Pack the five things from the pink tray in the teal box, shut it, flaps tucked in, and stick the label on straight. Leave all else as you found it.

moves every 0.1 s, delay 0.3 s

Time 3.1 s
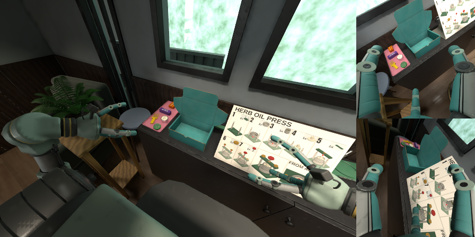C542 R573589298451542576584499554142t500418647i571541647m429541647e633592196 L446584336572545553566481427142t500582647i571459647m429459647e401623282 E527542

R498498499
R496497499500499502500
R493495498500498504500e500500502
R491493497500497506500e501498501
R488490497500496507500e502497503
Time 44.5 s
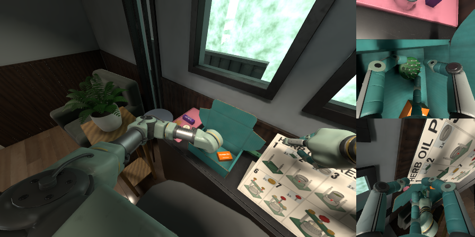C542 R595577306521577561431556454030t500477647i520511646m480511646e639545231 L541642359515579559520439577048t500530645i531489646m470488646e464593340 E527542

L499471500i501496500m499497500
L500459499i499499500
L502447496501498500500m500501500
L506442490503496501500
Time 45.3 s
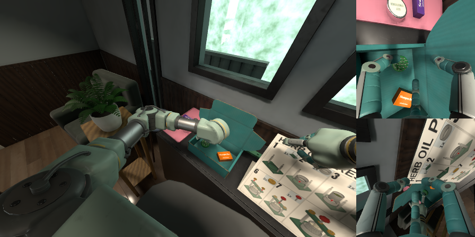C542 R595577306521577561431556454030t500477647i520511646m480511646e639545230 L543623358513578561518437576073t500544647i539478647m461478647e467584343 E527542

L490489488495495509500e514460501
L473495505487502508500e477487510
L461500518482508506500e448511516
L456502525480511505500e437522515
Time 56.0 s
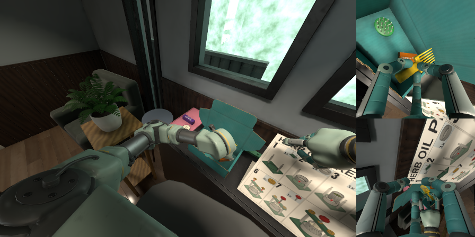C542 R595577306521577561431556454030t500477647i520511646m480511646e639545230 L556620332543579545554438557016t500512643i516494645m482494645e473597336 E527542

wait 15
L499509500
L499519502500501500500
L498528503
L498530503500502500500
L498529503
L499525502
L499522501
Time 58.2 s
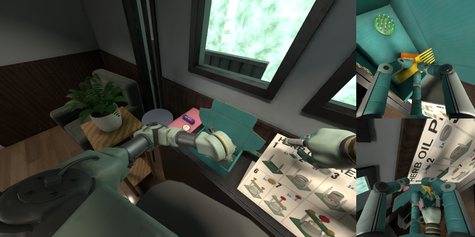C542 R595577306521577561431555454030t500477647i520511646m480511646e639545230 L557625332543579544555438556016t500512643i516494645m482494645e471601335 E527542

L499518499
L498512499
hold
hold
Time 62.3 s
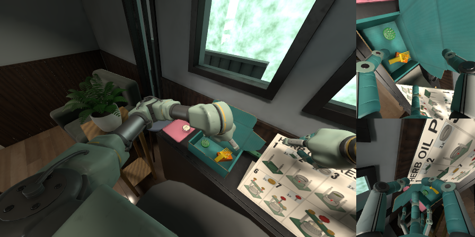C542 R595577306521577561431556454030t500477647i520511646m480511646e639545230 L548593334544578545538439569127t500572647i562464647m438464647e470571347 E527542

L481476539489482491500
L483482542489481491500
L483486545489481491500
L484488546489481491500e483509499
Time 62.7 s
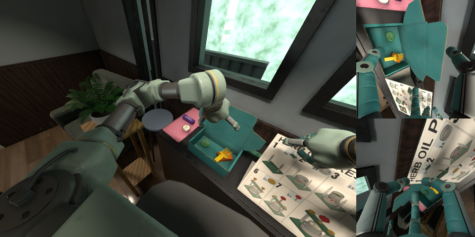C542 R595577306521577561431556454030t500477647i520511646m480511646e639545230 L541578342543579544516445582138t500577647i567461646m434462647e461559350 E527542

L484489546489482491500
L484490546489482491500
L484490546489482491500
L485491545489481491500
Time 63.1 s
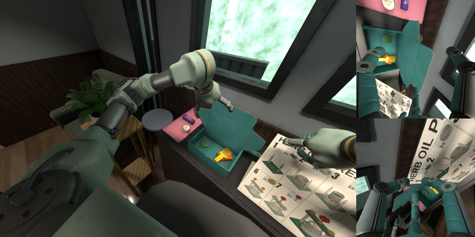C542 R595577306521577561431556454030t500477647i520511646m480511646e639545230 L536573357541580543492456589138t500577647i567461646m434462647e453559350 E527542

L485492545489481491500
L486495544489481491500
L486499543489481492500
L487504541489481492500
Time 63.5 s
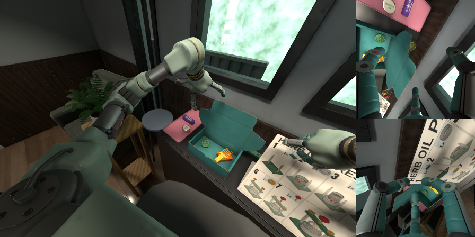C542 R595578306521577561431556454030t500477647i520511646m480511646e639545230 L531571372541582541470470590138t500577647i567461646m434462647e448561349 E527542

L487509539489481492500
L488515538489481493500e506512499
L490523535489481493500e510516499
L492531533489480494500
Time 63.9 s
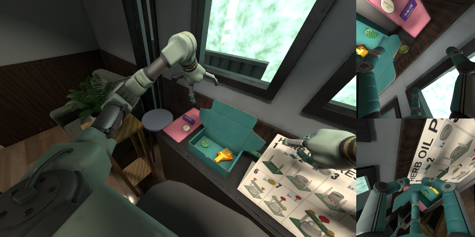C542 R595578306521577561431556454030t500477647i520511646m480511646e639545230 L527570387540583539448486584138t500577647i567461646m434462647e447561349 E527542

L494540529490480494500
L495549525490480495500
L496557520490481496500
L498563516490482497500
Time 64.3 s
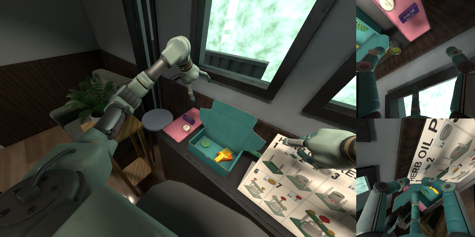C542 R595577306521577561431556454030t500477647i520511646m480511646e639545230 L524577400539585536430501572138t500577647i567461646m434462647e449564349 E527542

L499566514491483498500
L499567512491483498500
L500567512491483498500
L500563510492484498500
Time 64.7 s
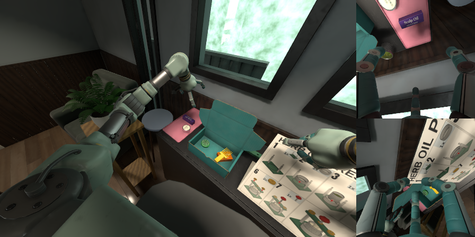C542 R595577306521577561431556454030t500477647i520511646m480511646e639545230 L522595407535587534417513554138t500577647i567461646m434462647e451573347 E527542

L499545507495489499500
hold
L499507500
hold
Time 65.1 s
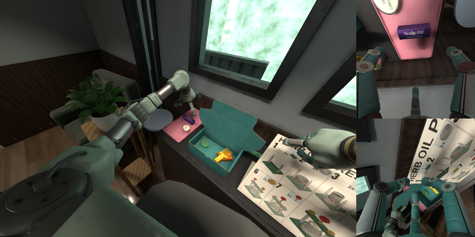C542 R595577306521577561431556454030t500477647i520511646m480511646e639545230 L522618412531590530408520535138t500577647i567461646m434462647e456582345 E527542

hold
hold
hold
hold
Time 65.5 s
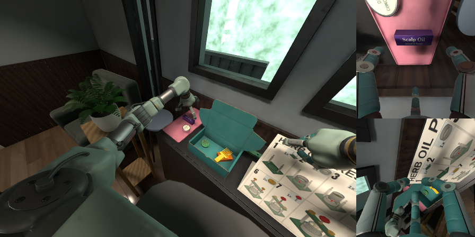C542 R595577306521577561431556454030t500477647i520511646m480511646e639545230 L522624413530591530407521530138t500577647i567461646m434462647e457584344 E527542

L500497498
hold
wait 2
L501510500
L503521502499500500500
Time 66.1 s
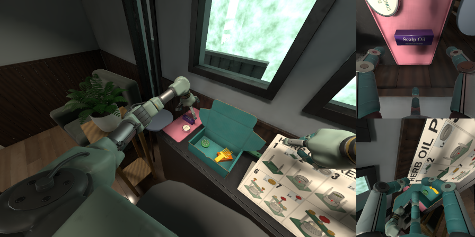C542 R595577306521577561431556454030t500477647i520511646m480511646e639545230 L523624413530591530407521530138t500577647i567461646m434462647e457584344 E527542

L504530502
L503531502
L502528500500500499500
L500524499
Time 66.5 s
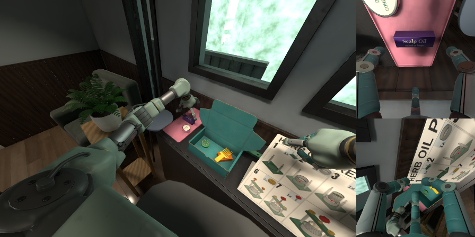C542 R595577306521577561431556454030t500477647i520511646m480511646e639545230 L523628413530591530407521530138t500577647i567461646m434462647e458585344 E527542

L499515499
hold
hold
hold
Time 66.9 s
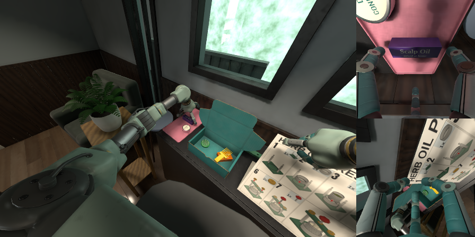C542 R595578306521577561431556454030t500477647i520511646m480511646e639545230 L524638414530591529407522530138t500577647i567461646m434462647e461588342 E527542

hold
Lt500491500i492505500m507504500
L499498498t500487500i489506500m510506500
L498499497i490506500m510506500
Lt500493500i490506500m509506500
L498499497t500496500i491505500m509506500
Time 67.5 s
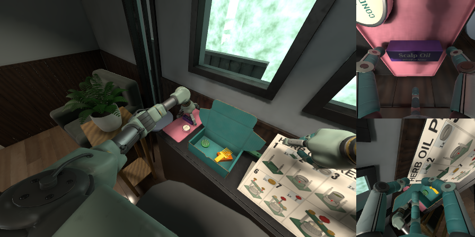C542 R595577306521577561431556454030t500477647i520511646m480511646e639545230 L524639414531591529407522530135t500575647i565462647m435462647e461589342 E527542

L498499497t500496500i495503500m504502500
L498499497t500508500i501500500m504502500
L498499497t500502500i497503500
L498499497t500497501i492506501m507504500
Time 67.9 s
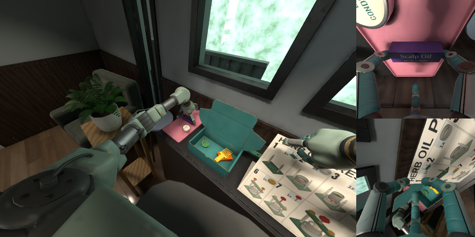C542 R595577306521577561431556454030t500477647i520511646m480511646e639545230 L524640413531591529407522530108t500564647i553469646m448470647e461590342 E527542

L498499497t500488500i485509500m512507499
L498499498t500488500i486509499m512507499
Lt500486500i486511499m511506499
Li488513499
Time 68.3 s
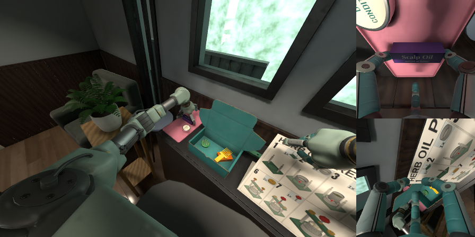C542 R595577306521577561431556454030t500477647i520511646m480511646e639545230 L524640413530591529407522530105t500566647i551470647m452472647e460590341 E527542

Lt500490500i492513499m501501500
Lt500493501i495512500m496498501
Lt500494501i497510500m494496501
Lt500495500i498509500m494496500
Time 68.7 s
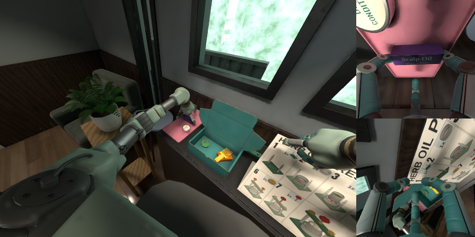C542 R595577306521577561431556454030t500477647i520511646m480511646e639545230 L523640413531591529407522530090t500563647i546468646m465480646e459590341 E527542

Lt500495500i498507500m495497500
Lt500496500i497506500m496498500
Lm497498500
L499491498t500497501i497505500m497499500
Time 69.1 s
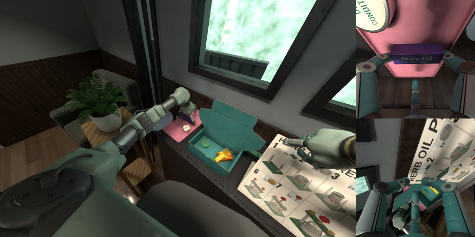C542 R595577306521577561431556454030t500477647i520511646m480511646e639545230 L523640413531591529407522530095t500564647i548470647m461477647e459590341 E527542

L499478498m498499500
L498462498501502500500t500495501i496506500m499500500
L497450498501506499500t500492501i493508500m503502500
L495440497502511498500t500490501i490510500m506503500
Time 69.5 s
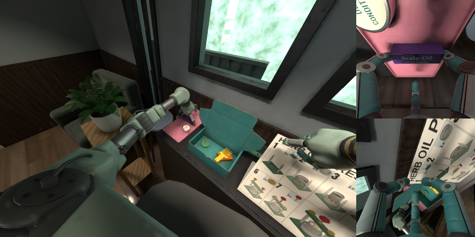C542 R595577306521577561431556454030t500477647i520511646m480511646e639545230 L523639413531591529407522530100t500565646i549470646m456475647e459590341 E527542

L493434497502515497500t500490500i489510499m507504499
L493430495503518497500t500491500i490510499
L493429492503520497500t500493500i493509500m501500500
L493431486502522498500t500494500i496509500m497498500
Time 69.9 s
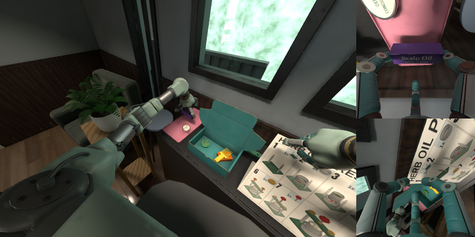C542 R595577306521577561431556454030t500477647i520511646m480511646e639545230 L522623412534590528410522537096t500564647i549470647m459476647e456585344 E527542

L494433477502522499500t500495501i497508501m495497501
L495440466501523501500i497507500
L496447456501523503500t500496500i497506500m496498500
L497457446501522504500t500496500i496505500
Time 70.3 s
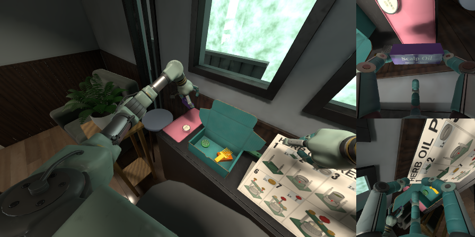C542 R595577306521577561431556454030t500477647i520511646m480511646e639545230 L521600409542588522422523557095t500564646i548470646m461477646e452575347 E527542

L499465440501521506500i495506500
L501475434501520507500t500494501i494507500m501501500
L505483432500520508500t500493501i493508500m503502500
L510493432500520507500i492508500m504502500
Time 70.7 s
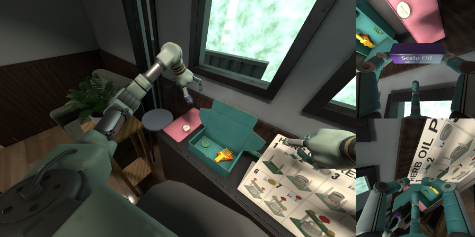C542 R595577306521577561431556454030t500477647i520511646m480511646e639545230 L520584395544589513438520576099t500564646i550470647m456475646e447567348 E527542

L516503434499521506500i492509500
L523516439498520504500i492508500m501501500
L529527446498519502500i494508500m499500500e524524499
L534537454498517500500t500495500i495507500m498499500
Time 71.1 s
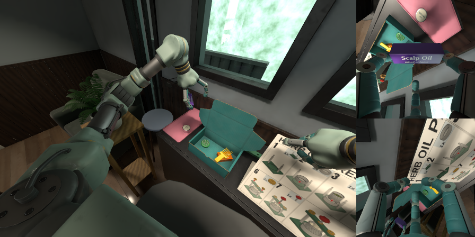C542 R595577306521577561431556454030t500477647i520511646m480511646e639545230 L522579373539592505455515588097t500564646i549470647m459476646e443561349 E527542

L536543463497516499500i496506500m497498500
L537547468497515498500t500496500i496505500m497498500
L537548471497514498500
L538549472497513498500
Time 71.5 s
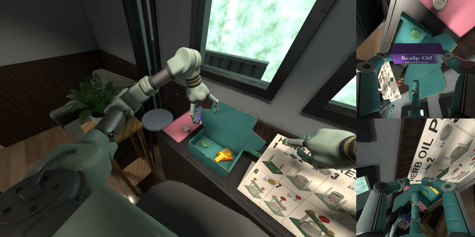C542 R595578306521577561431556454030t500477647i520511646m480511646e639545230 L531588356537593495475515596097t500564646i549470647m459476646e448566349 E527542

L538549473497513497500t500495501i495507500m501500500e538547481
L533550476498512498500t500494501i494507500m502501500
L525551481499509498500
L515541488t500493501i493508500m503502500
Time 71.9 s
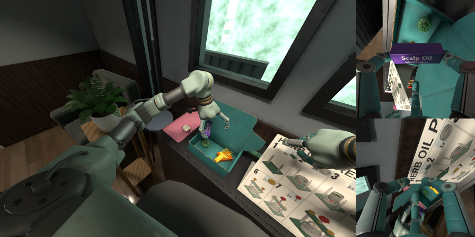C542 R595578306521577561431556454030t500477647i520511646m480511646e639545230 L544605346537592485491519598099t500564646i549470647m456475646e459580345 E527542

L506525494500502499500m502501500
L501510498
Lt500494500i494508500m499500500
Lt500495500i495507500m498499500
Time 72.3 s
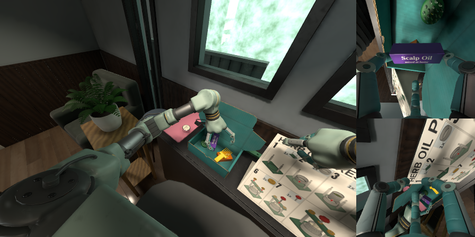C542 R595577306521577561431555454030t500477647i520511646m480511646e639545230 L552620340537591480501521598097t500564647i549470647m459476646e467594339 E527542

Li495506500
L499500499t500496500i496505500m497498500
L499509498
L499519498m499499500
L500527498t500494501i494507500m501501500e503521486
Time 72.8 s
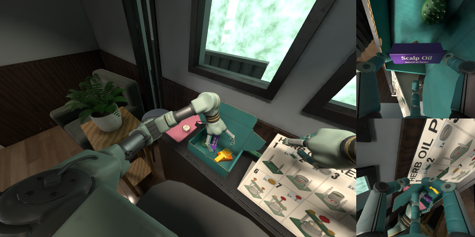C542 R595577306521577561431556454030t500477647i520511646m480511646e639545230 L553622340537591480502521598098t500564646i549470647m458476646e468596338 E527542

L500530497500501500500t500493501i493508500m503502500e503523485
L500528497i492508500m504502500e503521485
L499526498t500493501
L499522499i493508500m501500500
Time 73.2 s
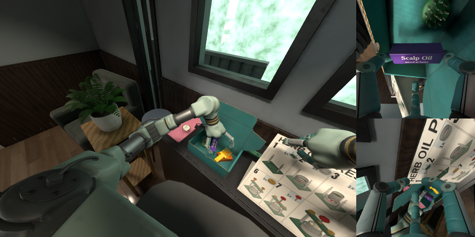C542 R595577306521577561431556454030t500477647i520511646m480511646e639545230 L553627340537591480501521598099t500564646i549470647m456475646e468600335 E527542

L499518499t500494501i494508500m499499500
L499511499t500495500i495507500m498499500
Lt500496500i496506500m497499500
L499501499m497499500
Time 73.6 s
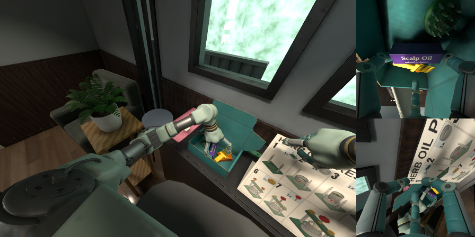C542 R595577306521577561431556454030t500477647i520511646m480511646e639545230 L553637339537591479502521598096t500564647i549470647m460476646e468606331 E527542

Li497505500m497499500
hold
Lt500495501i495507500m501500500
Lt500493501i493508500m503501500
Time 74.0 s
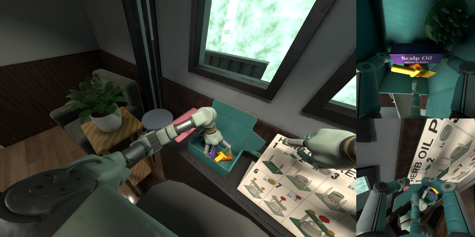C542 R595578306521577561431556454030t500477647i520511646m480511646e639545230 L553640339537591479502521598098t500564646i549470647m457475646e468608330 E527542

L498498500t500492501i492509500m504502500
Lm504502500
hold
Lt500493500i494508500m500501500
Lt500494500i495507500m498499500
Lt500495500i496506500m497498500
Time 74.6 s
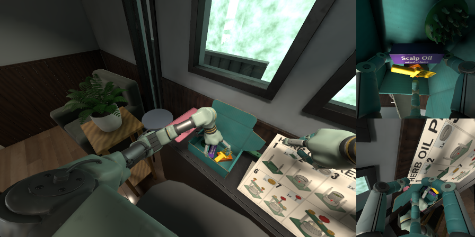C542 R595578306521577561431556454030t500477647i520511646m480511646e639545230 L553640339537591479502521598097t500564647i549470647m459476646e468608330 E527542

Lt500496500m497498500
Li496505500m497498500
Lt500498500i498503500m499500500
L499498499t500499500i499500500m501501500
Lt500501500i501499500m501500500
L500497499t500502500i503499500m499499500
L500493498t500504500i504499500m497498500
L500487498t500506500i508497500m490494500
